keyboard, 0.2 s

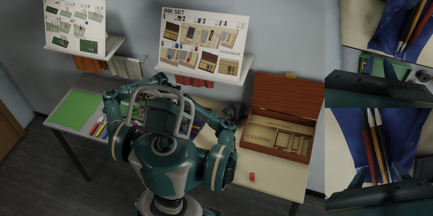R -74 1483 1154, 0 100 0, 40 0 92, 74. L -179 1425 1293, 4 100 8, -39 9 -92, 27. Base. Camera 1512, -11 75 65, 99 15 0

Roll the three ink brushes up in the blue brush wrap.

R> f7
